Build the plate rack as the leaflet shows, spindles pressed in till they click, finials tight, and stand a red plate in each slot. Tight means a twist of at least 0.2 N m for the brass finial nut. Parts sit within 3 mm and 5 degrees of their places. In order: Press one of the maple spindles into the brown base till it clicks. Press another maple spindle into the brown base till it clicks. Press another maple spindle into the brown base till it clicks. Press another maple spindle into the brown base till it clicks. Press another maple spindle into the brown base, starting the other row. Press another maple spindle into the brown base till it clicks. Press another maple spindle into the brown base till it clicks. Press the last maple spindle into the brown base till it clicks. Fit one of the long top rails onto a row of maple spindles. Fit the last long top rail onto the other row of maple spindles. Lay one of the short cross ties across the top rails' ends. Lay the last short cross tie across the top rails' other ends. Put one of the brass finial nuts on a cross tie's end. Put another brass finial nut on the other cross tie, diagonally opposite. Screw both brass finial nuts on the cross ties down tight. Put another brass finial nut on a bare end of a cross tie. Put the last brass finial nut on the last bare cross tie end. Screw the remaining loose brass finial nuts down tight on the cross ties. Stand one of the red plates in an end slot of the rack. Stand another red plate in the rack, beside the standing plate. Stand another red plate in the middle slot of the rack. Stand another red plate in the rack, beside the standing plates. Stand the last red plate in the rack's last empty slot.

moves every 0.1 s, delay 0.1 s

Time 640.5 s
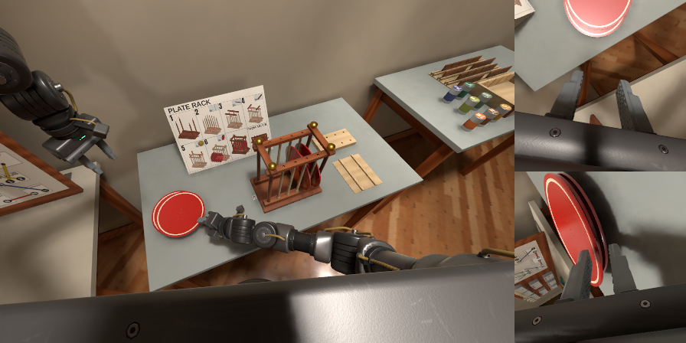C557 R446689324424556533551583478022e559635284 L395614336500600500462501408041e361521291 E496556

R495499502504500510500
R491499504507500517500
R488499505509500521500
R490499504508501518500
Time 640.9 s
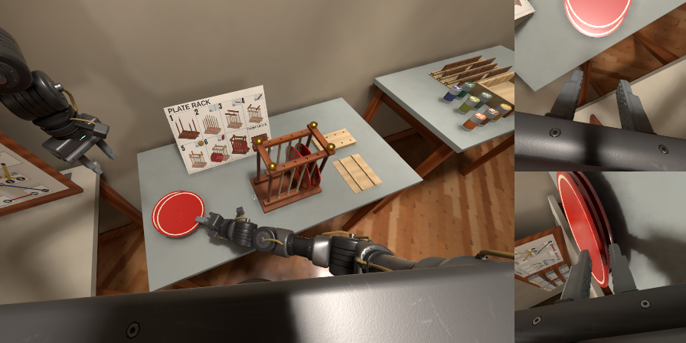C557 R442688325415539536536592484022e557636282 L395613336500600500462501408041e361521291 E496556

R493498503506501513478
R497499501503500507500
hold
hold
